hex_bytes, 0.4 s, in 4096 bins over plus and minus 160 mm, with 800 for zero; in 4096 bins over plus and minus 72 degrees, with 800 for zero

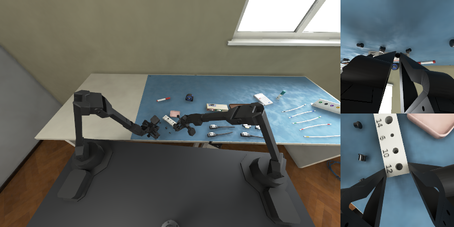R 48 739 506, -38 86 35, 68 0 73, 39. L -91 720 473, 45 66 60, -69 -17 71, 8. Camera 761, 0 76 65, 100 0 0

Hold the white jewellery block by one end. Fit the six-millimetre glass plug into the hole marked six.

80080080080080080079B6B180E8728E4732B92F3E
